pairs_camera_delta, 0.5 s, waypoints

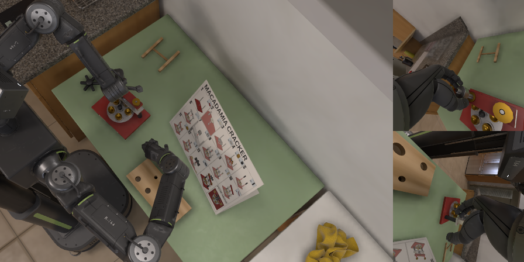R -141 54 1452, 12 -42 90, -99 -8 10, 44, tips 13 11 104, 20 67 106, 5 68 106, -8 34 55, -18 32 50. L -276 -169 1473, -4 33 94, 20 93 -31, 31, tips 12 -17 105, 20 -61 106, 6 -61 105, -8 -34 55, -18 -33 50. Base. Camera 1550, 4 -33 -94

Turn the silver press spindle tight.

R: position x=+0 y=+0 z=+0 rotation rx=-0.2 ry=-0.4 rz=+0.5 grip=-1 thumb thumb_x=+0 thumb_y=+1 thumb_z=+0 index index_x=+0 index_y=+0 index_z=+0 middle middle_x=+0 middle_y=+0 middle_z=+0 ring ring_x=+0 ring_y=+0 ring_z=-1 little little_x=+0 little_y=+0 little_z=+0 | L: position x=+0 y=+0 z=+0 rotation rx=-0.3 ry=+2.1 rz=+6.8 grip=-22 thumb thumb_x=+0 thumb_y=-6 thumb_z=+0 index index_x=+0 index_y=+6 index_z=+0 middle middle_x=+0 middle_y=+5 middle_z=+0 ring ring_x=+0 ring_y=+0 ring_z=+0 little little_x=+0 little_y=+0 little_z=+0 | base forward=+0 left=+0 turn_left=+0.0
